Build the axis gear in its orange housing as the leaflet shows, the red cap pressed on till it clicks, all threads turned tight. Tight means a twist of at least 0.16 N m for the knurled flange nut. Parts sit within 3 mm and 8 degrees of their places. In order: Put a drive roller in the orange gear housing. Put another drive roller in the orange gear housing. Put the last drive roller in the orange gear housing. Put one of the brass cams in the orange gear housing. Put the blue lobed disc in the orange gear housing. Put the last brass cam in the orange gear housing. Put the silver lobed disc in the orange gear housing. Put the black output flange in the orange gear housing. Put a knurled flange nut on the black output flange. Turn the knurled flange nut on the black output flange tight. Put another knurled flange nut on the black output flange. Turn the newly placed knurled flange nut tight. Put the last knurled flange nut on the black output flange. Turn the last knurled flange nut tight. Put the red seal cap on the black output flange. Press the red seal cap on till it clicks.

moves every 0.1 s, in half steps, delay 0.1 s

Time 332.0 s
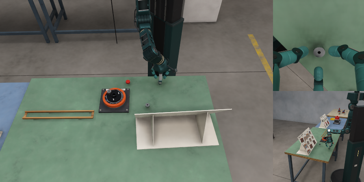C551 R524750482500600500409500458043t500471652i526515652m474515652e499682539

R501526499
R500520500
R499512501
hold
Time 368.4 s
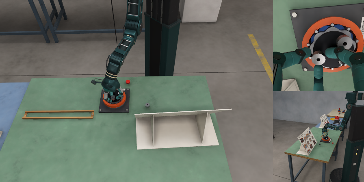C551 R454742442499600500556501583031t500476652i520512652m479512652e485679519

hold
Rt500503500i499499501m501499501
R500500500500502500500t500505500i497498501m503498501
R500500500500504500500t500505500
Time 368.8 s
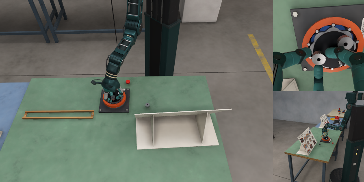C551 R454742442500600500556500583030t500477652i520512652m480512652e485679519

R500500500500506500500t500505500i495497500m505497500
R500500500500508500500t500505500i495497500m505497500
R500500500500514500500t500505500i495497500m505497500
R501500501500524500500t500503499i495497498m504498498
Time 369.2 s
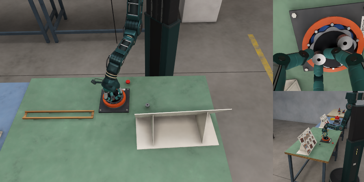C551 R454742442500600500560500580021t500482653i517510654m483510654e485679518

R501500501500542500500t500507496i489494494m510494494
R501502501500560500500t500512493i483490489m516491490
R501502501501580499500t500514493i483490489m517490490
R501500501501598499500m516491491
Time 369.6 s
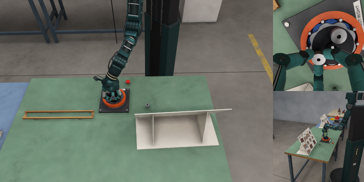C551 R454742442500600500585500553018t500483652i515509653m485509652e486678516

R501498501500604500500t500513494
R503498500500606500500
R503498500500606500500
R503498500501606499500
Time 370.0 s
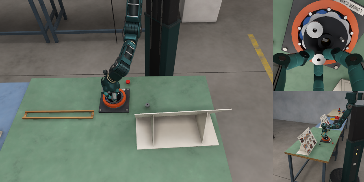C551 R454742442500600499597500478018t500483652i515509652m485509652e485673504

R501498499501606499500
R501498499501606499500
R501498499500606497500
R501498499500602497500
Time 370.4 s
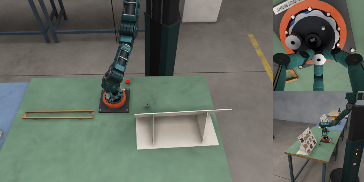C551 R454742442499600500553500415018t500483652i515509652m485509652e480664489

R501498499500584497500
R501498499500564497500
R501498499500536500500
R501498499500512500500
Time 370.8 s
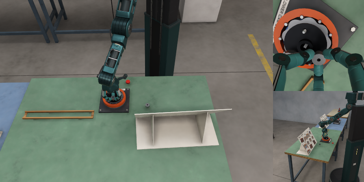C551 R454742442500600500498500400018t500483652i515509652m485509652e473653480

hold
hold
R501498499499492499500t500510496i488492494m512493494
R501498499499482499500t500503499i496497498m504498498
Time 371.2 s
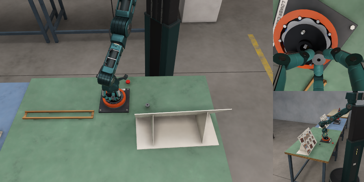C551 R454742442500600500497500400018t500483652i515509652m485509652e472652479

R501498499500458500500t500499500i501500500m499500500
R501498499500434500500t500499500m499501500
R501500499499412501500t500498500i501501500m499501500
R503502500499398501500t500498499i502501499m498501499
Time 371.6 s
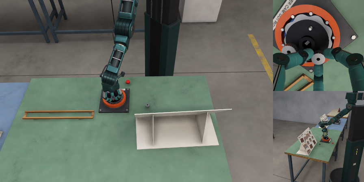C551 R454742441501600500534499406022t500480653i517510653m483510653e475657482

R501500501500394503500t500496499i504503500m496502500
R499500501500394503500t500496499
R499500501501392501500
R500502503500392500500t500499500
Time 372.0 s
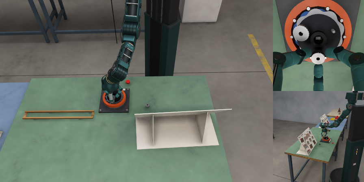C551 R454742441500600500591500458030t500476652i520512653m480511653e483669495

R501502501500394500500
R500500503499394501500
R500500503499392501500
R500502503500396500500
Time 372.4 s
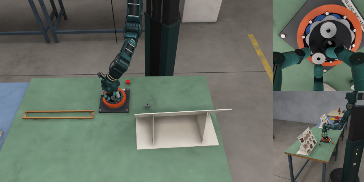C551 R454742442500600500593500537031t500475652i521512653m480512653e486676510

R499500501500414500500
R499500499497436500500
R500502500497464500500
hold
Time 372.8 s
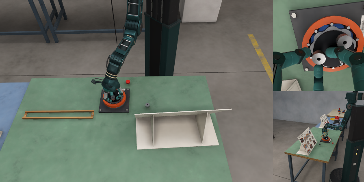C551 R454742442499600500558501582031t500475652i521512653m480512653e485679518

R500500500
hold
Rt500502501i497498500m503498500
R500500500501502499500t500504501i495497500m505497500
R500500500501504499500t500505500
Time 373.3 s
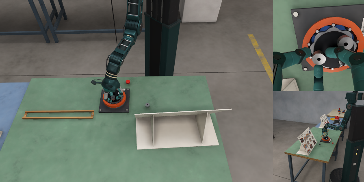C551 R454742442500600499556501583029t500476653i520511653m481511653e485679519

R500500500500506500500t500506500i495497500m505497500
R500500500500508500500t500506500i497498500m501500500
R500500500500514500500t500505500i499500499
R500500500500524500500t500503498i494497497m506497497
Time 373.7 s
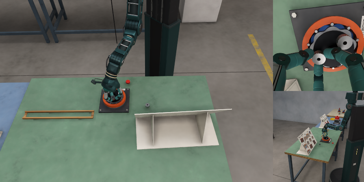C551 R454742442500600500561500580021t500482653i517510654m483510653e485679518

R501502501500542500500t500507496i488493494m513493494
R501502501500560500500t500512493i482490490m518490490
R501500501500582500500t500513493i481489489m517490490
R501500501501598499500i482490490
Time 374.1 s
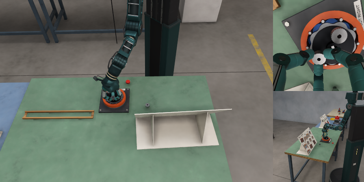C551 R454742441500600499585500553018t500483652i516509653m485508652e486678516

R501500501501604499500m516491491
R501498501500606500500t500512494
R501498501501606501500
R503498500501606499500
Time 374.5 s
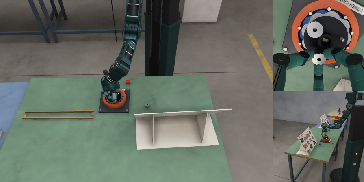C551 R454742442500600499597500478018t500483652i516509652m486508652e485674504

R503498500501604499500
R503498500501604499500
R503498500500606497500
R503498500500602497500
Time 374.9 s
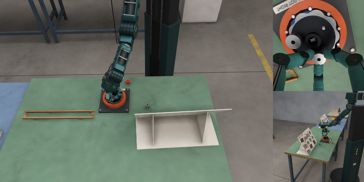C551 R454742442499600499553500415018t500483652i516509652m486508652e480664489

R503498500501586499500
R503498500501564499500
R503498500499534499500
R501498499499512499500
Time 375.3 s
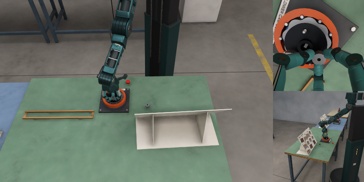C551 R454742442499600500498500400018t500483652i516509652m486508652e473653479

hold
hold
R503498497500492500500t500509496i486492493m513493494
R503498497500480500500t500503499i495497498m504498498
